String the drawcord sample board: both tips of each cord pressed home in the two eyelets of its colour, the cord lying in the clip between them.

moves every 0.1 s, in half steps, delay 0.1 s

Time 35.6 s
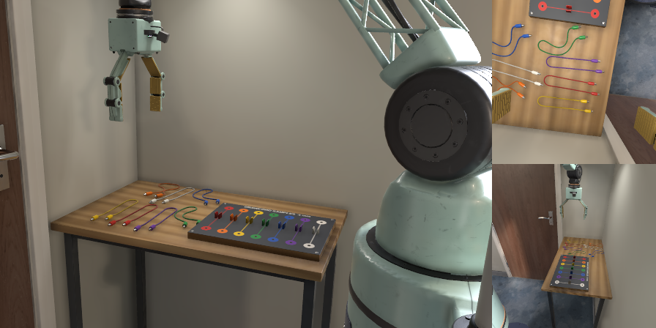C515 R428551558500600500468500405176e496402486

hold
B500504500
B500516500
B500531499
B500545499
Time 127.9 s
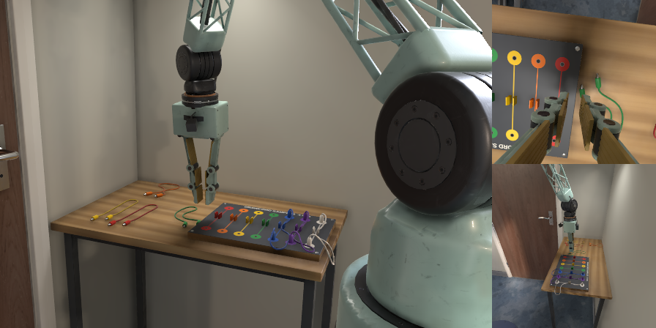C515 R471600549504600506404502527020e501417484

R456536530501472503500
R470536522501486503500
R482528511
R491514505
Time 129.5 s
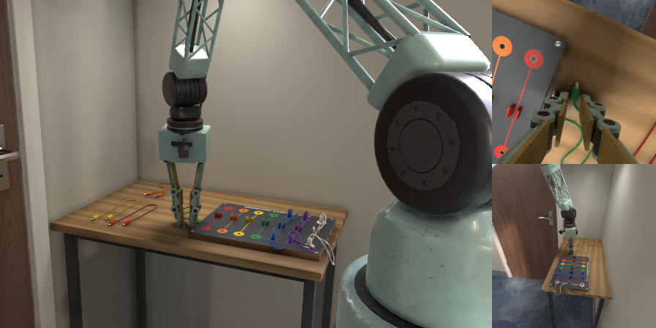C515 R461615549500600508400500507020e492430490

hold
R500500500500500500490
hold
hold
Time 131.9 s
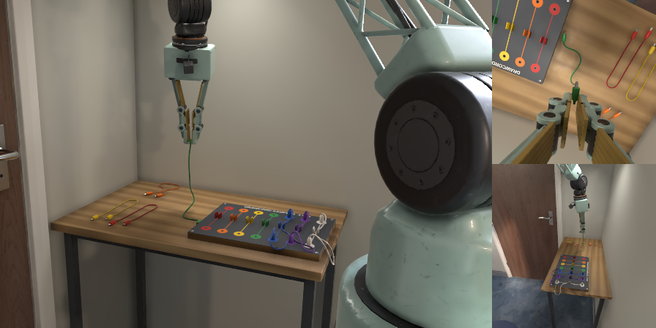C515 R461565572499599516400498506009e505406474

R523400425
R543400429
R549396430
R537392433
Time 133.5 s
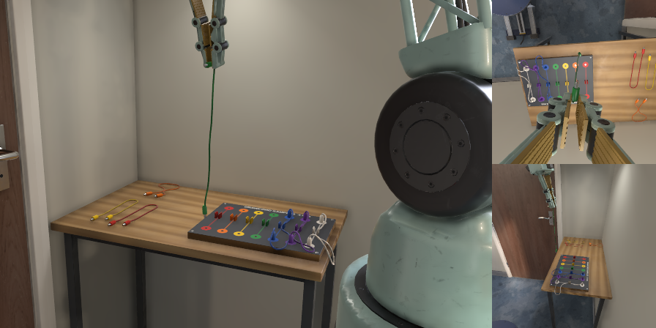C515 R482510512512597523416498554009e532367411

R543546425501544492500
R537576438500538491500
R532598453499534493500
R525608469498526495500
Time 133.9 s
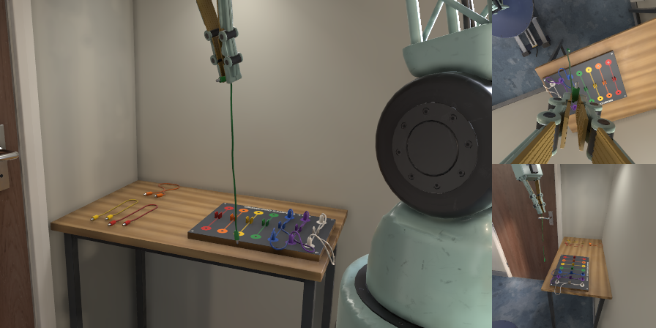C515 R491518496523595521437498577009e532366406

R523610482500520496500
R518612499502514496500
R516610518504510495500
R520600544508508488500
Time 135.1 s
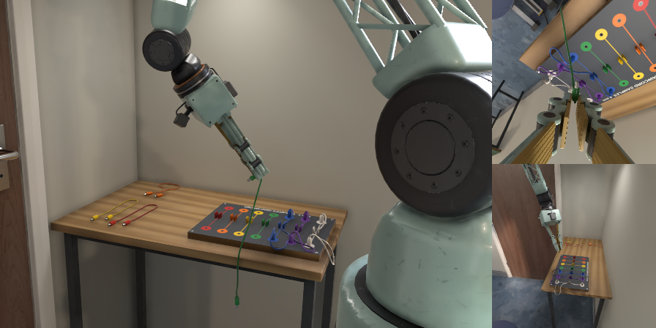C515 R507574522559578519467502594009e491404462

R530564590512508473500
R528564589512508473500
R527562587512506474500
R527562587511504476500
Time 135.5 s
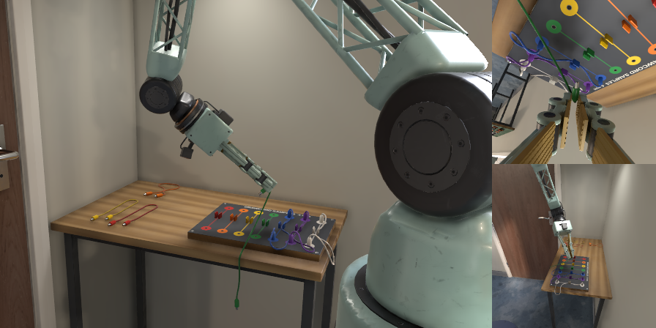C515 R513588540575564517476502597009e482428482

R527556582510502478500
R521548571508498482500
R516534553506494487500
R510520537505494494500
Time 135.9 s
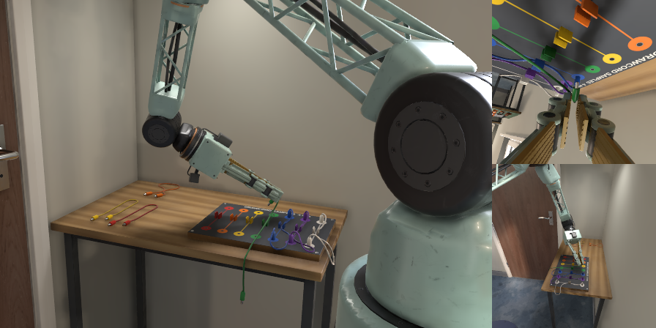C515 R518599554583553515482501598009e478452497

R505510522503496497500
hold
hold
R498498499500498500500
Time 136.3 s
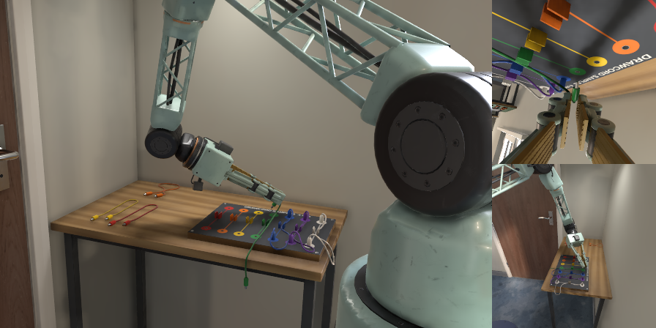C515 R520603561586548517480500598009e478457500

hold
hold
hold
hold
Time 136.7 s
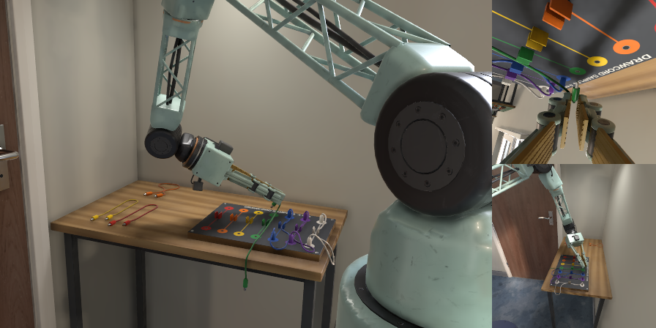C515 R520603561586548518479500598009e478457499

hold
hold
hold
hold
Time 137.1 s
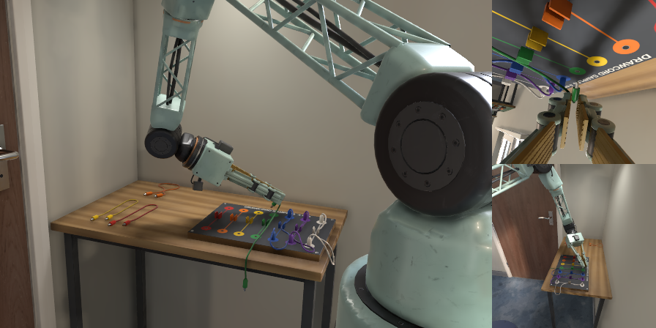C515 R520603561586548518479500598009e478457500

R501514498502500496500
R502524496502500495500
R501526498502500495500
R500516500502500496500
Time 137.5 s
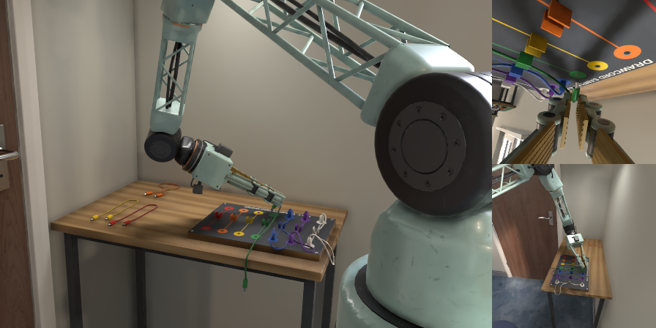C515 R520605561586547518479500598009e477460500

R498510499
R496508498
hold
R497504501499500502508
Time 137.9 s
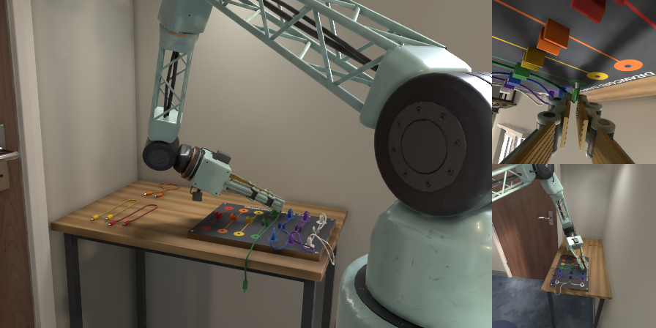C515 R520608560587545519480499598009e475464501

hold
hold
R496502500
R494502499
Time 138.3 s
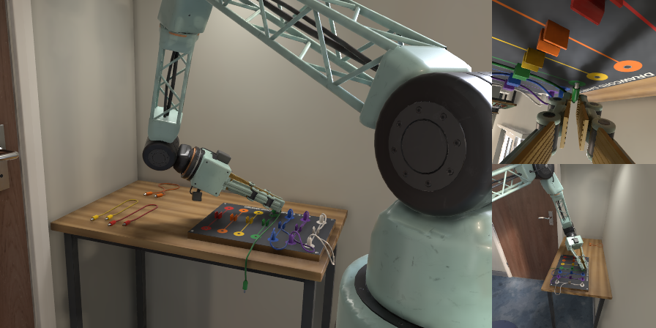C515 R520608561587545518480499598009e475464501

R492502499
R492502499
R490502498
R492502499
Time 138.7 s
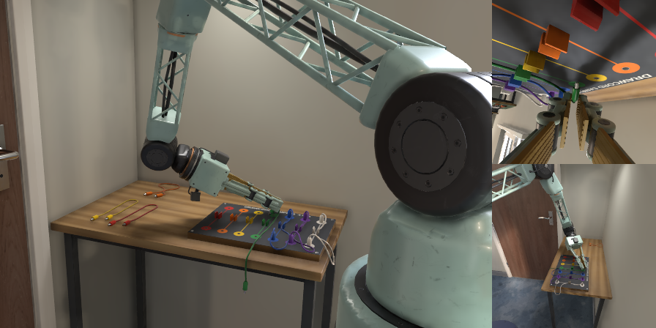C515 R519608560587545519479499598010e474464501

R492502499
R494502499
hold
hold
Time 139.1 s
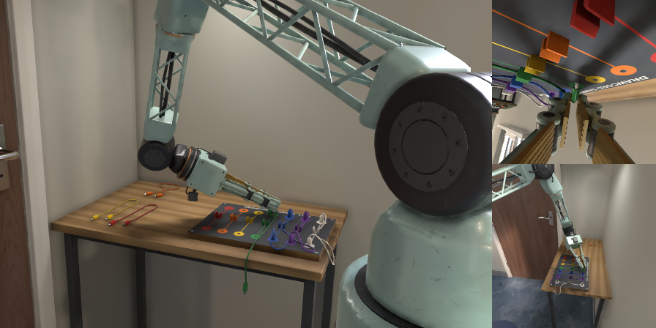C515 R517608560587545519479499598010e473464500

R500502500500500500490
hold
hold
hold
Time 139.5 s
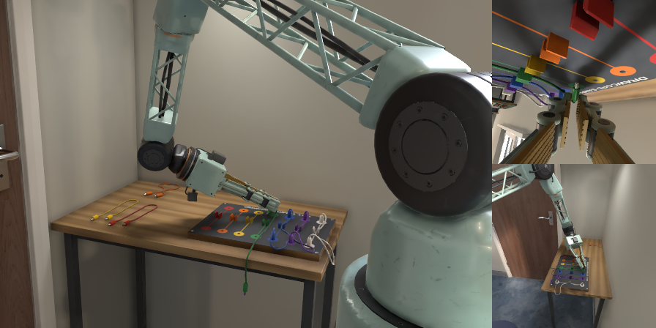C515 R517608560587545519479499598009e473464500

hold
hold
R497508501501502494500
R496514500501502487500
R497520501501502487500
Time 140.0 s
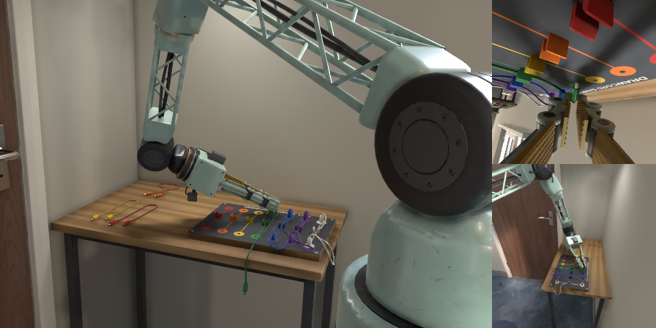C515 R517608560588544518480499598009e473465500

R498524499
R498516499
hold
hold
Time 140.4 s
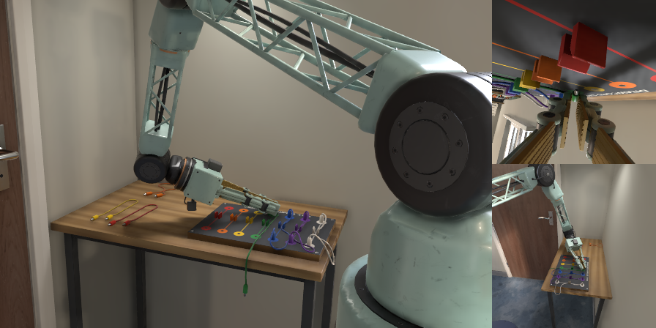C515 R517611560591538518481500598009e470473502

hold
hold
hold
hold
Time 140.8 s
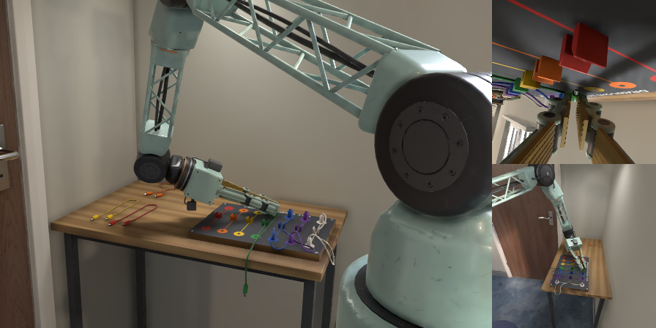C515 R517611560590539518481500598009e471472502

R498496499
R495486498500502500500
R484472491499512497500
R471466481500522496500
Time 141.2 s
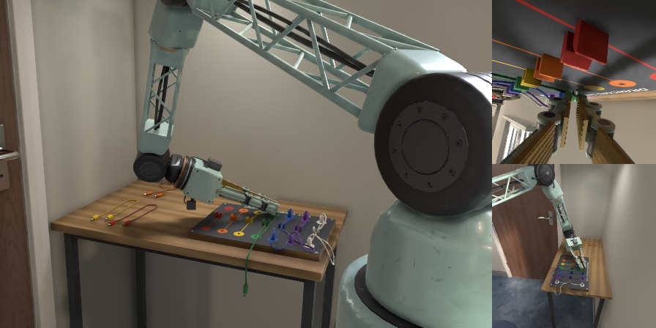C515 R516610560590539518481500598009e470471501

R452470470500536491500
R441480460499546487500
R437492459498550486500
R444500459498548486500
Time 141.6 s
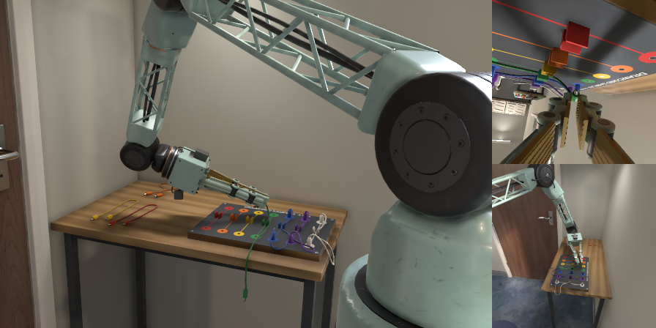C515 R507604554593536498502500600009e468476501

R456504467497540488500
R470506478496528489500
R485514489
R495522496499506497500
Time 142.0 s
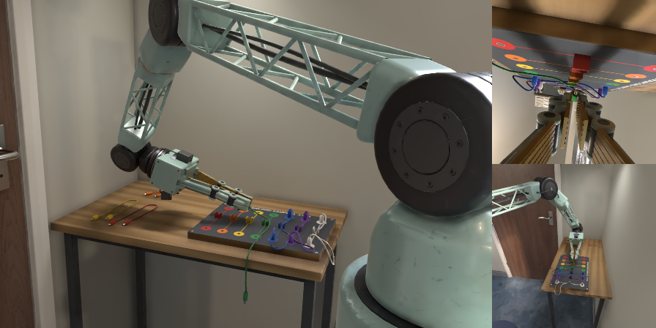C515 R498604548591529472529500596009e467492506

R499524497
R500520500
R497514501
R495512502
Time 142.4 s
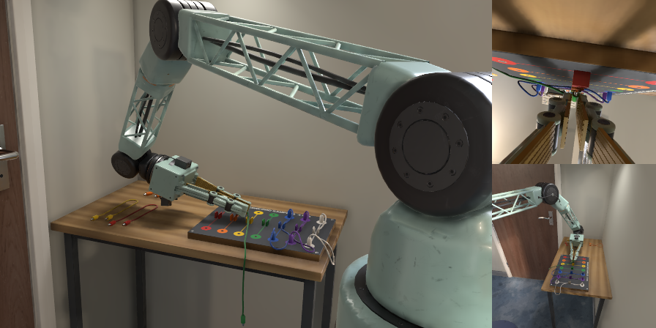C515 R497607547591528470532500595009e466498507

R489508504
R487506505
hold
hold
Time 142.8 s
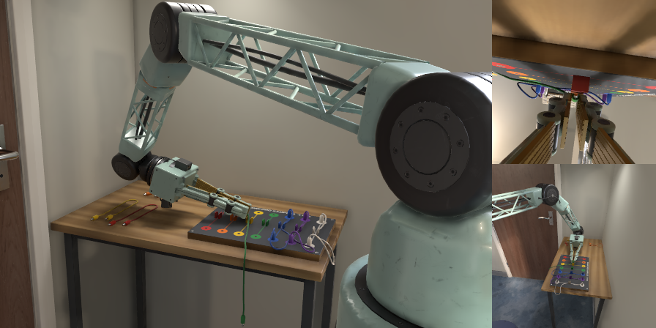C515 R497608547591527469532501595009e466499507

R496504500
hold
hold
hold
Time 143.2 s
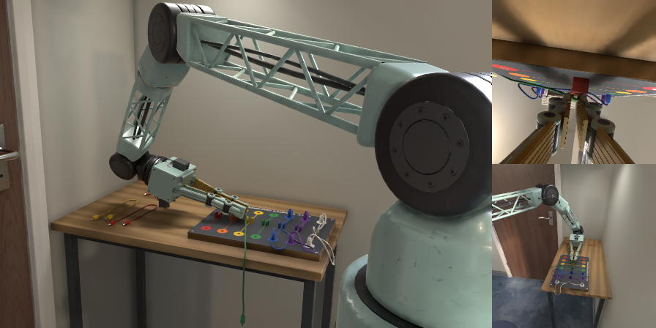C515 R496608547591528470531500595009e466499506

hold
hold
hold
hold
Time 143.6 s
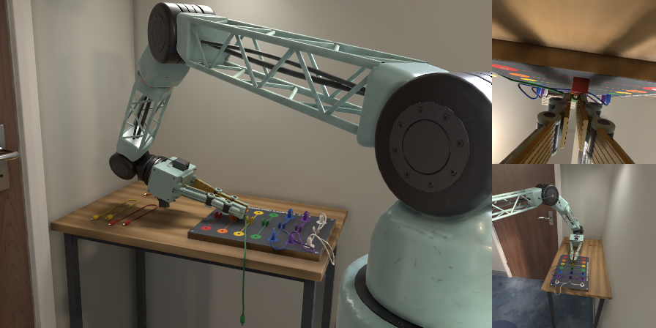C515 R496608547591528470531500595009e466499506

hold
hold
hold
hold
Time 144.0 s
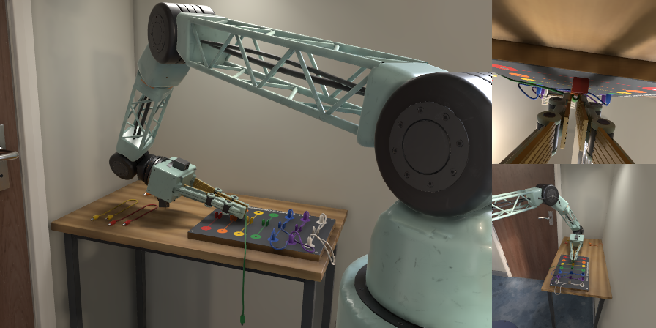C515 R496608547591528470531500595009e466499506

hold
R495502502
R492502503500498500500
hold
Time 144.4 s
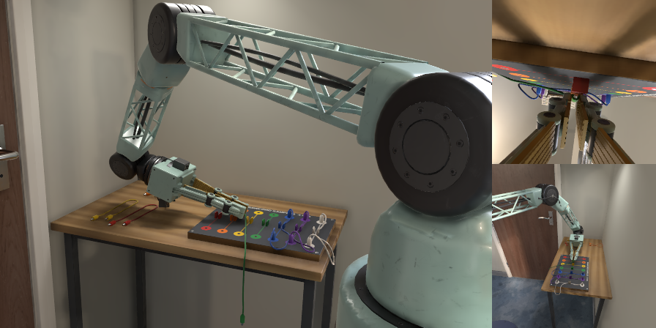C515 R496608548591528470531500595009e466499506

hold
R493500501502498501508
R492500503
hold
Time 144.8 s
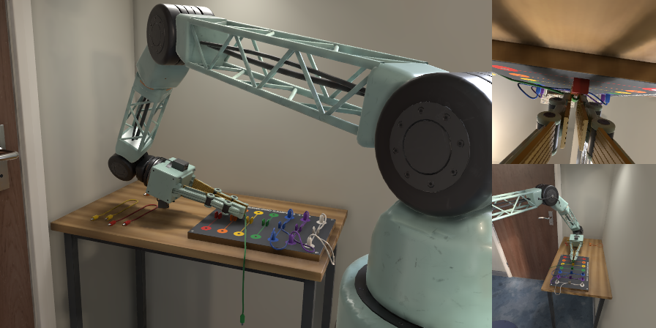C515 R495608548592527471530500595009e465500506

R490498502
R490496502
R489494504501498503500
R489496504
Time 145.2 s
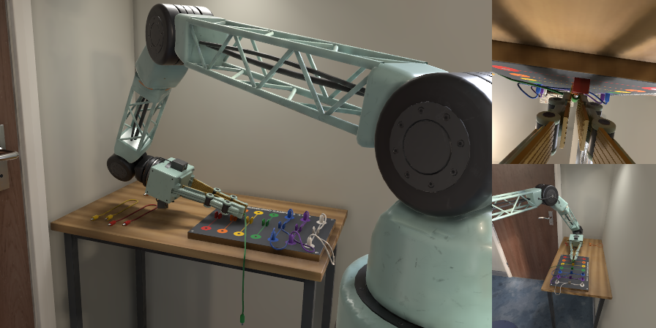C515 R495608548592527471530500595010e465500506

R489496504
R489498504
R489498504
hold
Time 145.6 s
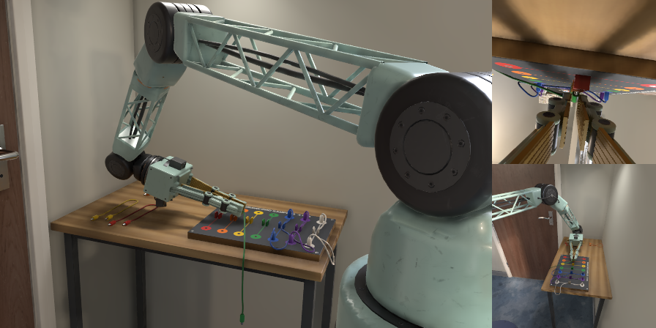C515 R494607548592527472529500596010e464499505

hold
hold
hold
hold
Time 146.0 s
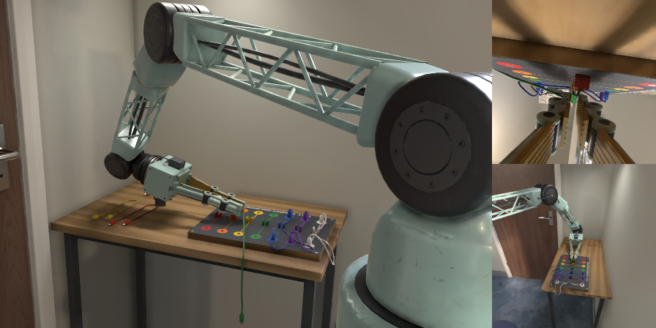C515 R494607548592527472529500596010e464499505

hold
R494500504501502503500
R492498503
R492498503501502507500
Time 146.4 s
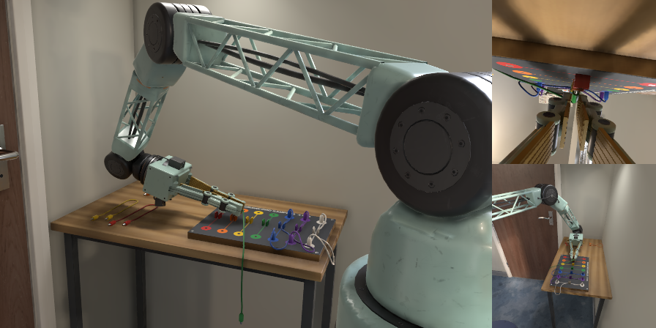C515 R493607548592527472530500596010e464499505

R492498503502502514500
R497496503506500525500
R497496503510500531500
R499496502512500536500
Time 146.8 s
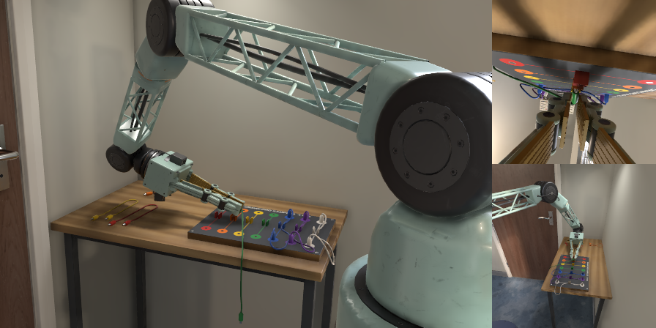C515 R493607548590532471531500595010e466493505

R499496502511502538500
R502496501512502541500
R500496500511504538500
R499496502507502527500
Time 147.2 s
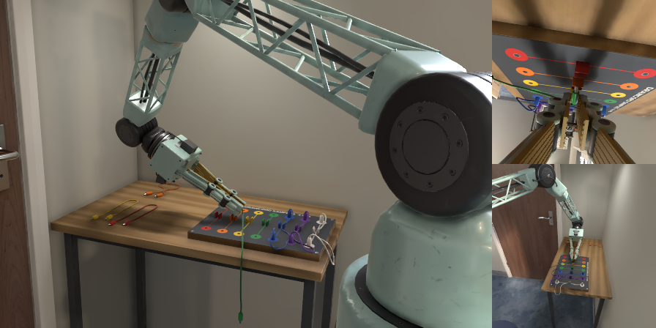C515 R494606548579556476529500596010e472471502

R495496502503502512490
hold
hold
hold
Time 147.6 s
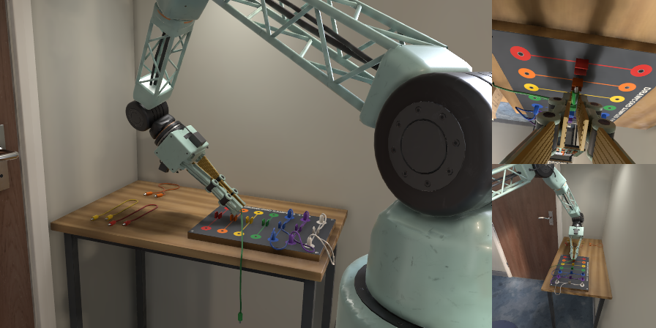C515 R493605548572566477530500595010e476462501

hold
hold
R503496499
R507490499498500499500
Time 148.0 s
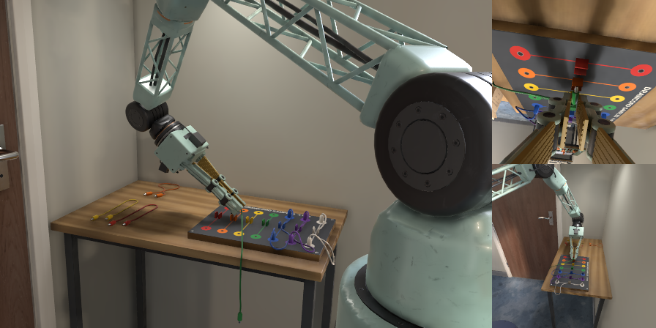C515 R493605548572566477531500595009e476462501

R515488496494502489500
R520490496492502474500
R517496497489502466500
R512502499489500466500
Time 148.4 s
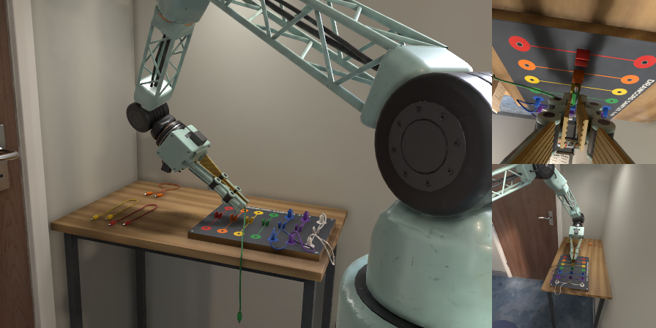C515 R496603548575561475532501595009e476465502

R505512498493498477500
R503520499
R500520500
R499516502500500500508
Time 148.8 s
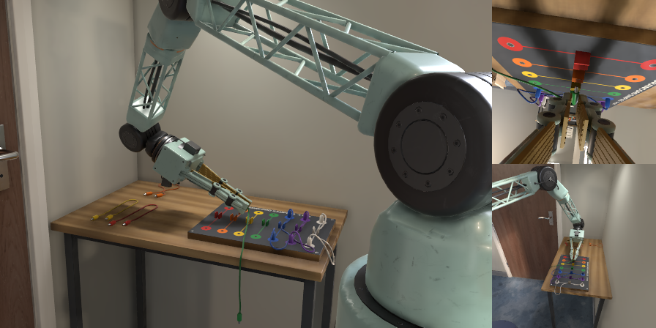C515 R497605547583547472532501595009e471479505

R495508502
R493502501501500503500
R493500501
R495498502
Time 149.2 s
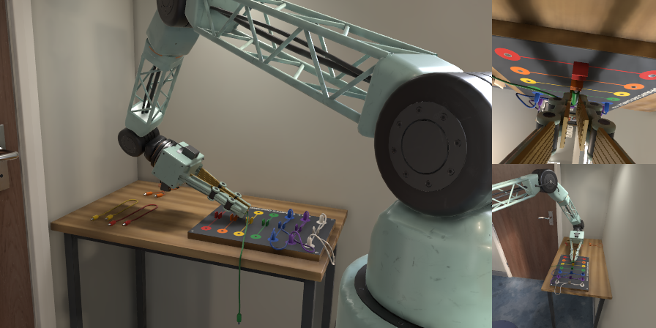C515 R496607548584547472532501595010e471481505

R495498502501500503500
R492494503503500508500
R489492504505500513500
R488490503505500518500
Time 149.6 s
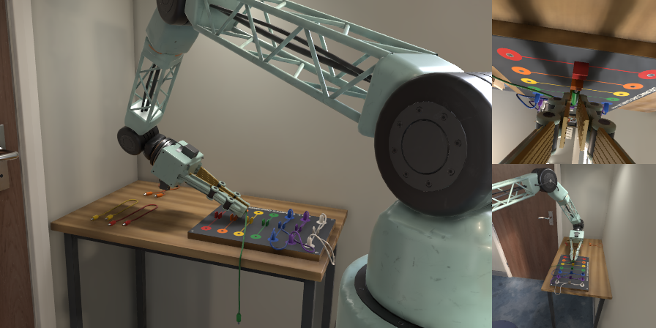C515 R496607548583548473531500595010e471479505

R489492504505500518500
R492494503505502518500
R494496504505502513500
hold
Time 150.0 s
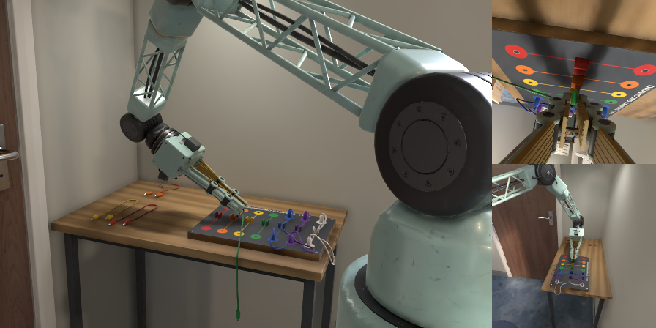C515 R494605548578558475531500595010e473470503

hold
R497500501500500500490
hold
hold
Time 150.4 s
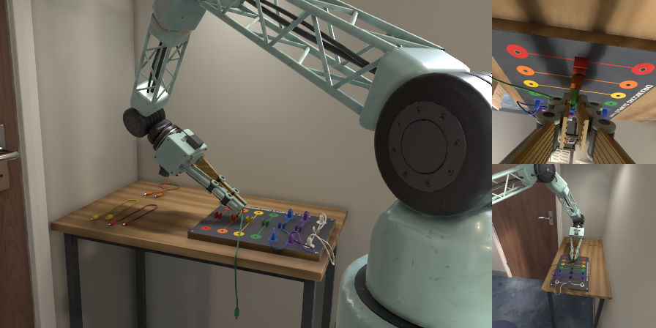C515 R494605548576560475532500595010e474468503

hold
hold
hold
hold
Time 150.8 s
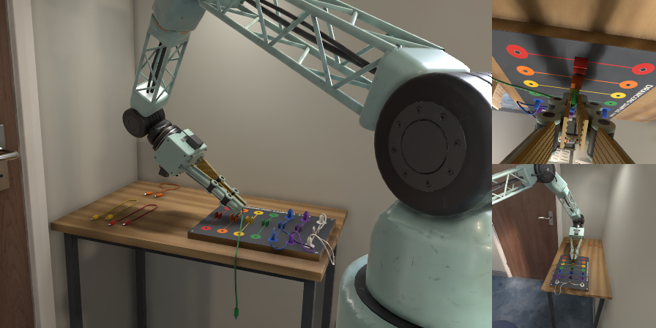C515 R494605548576560475532500595009e474468503

hold
hold
hold
hold
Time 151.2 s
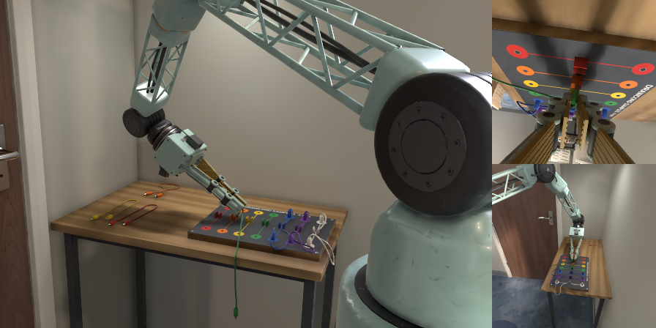C515 R494605548576560475532500595009e474468503

hold
hold
hold
hold
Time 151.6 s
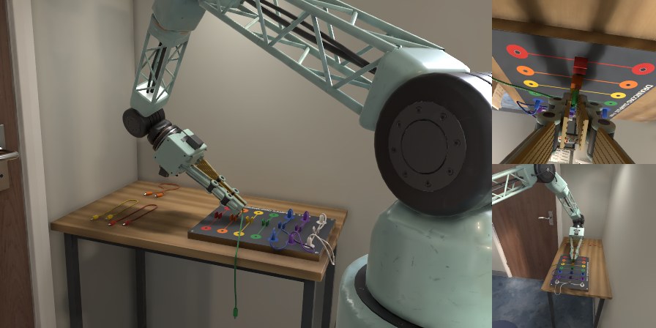C515 R494605548576560475532500595009e474468503

hold
hold
hold
R499492502
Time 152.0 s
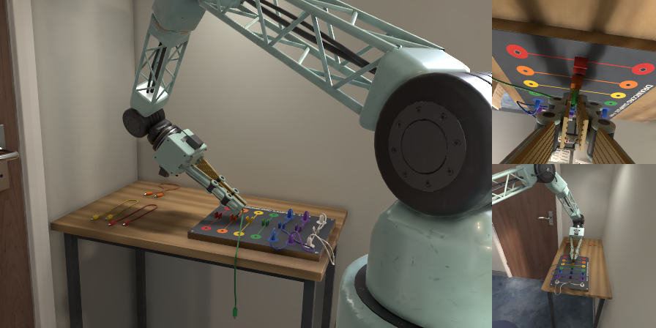C515 R494605548576560475532500595009e474468503

R502484501500498500500
R513474506500492500500
R529470513499484497500
R549472522497472492500
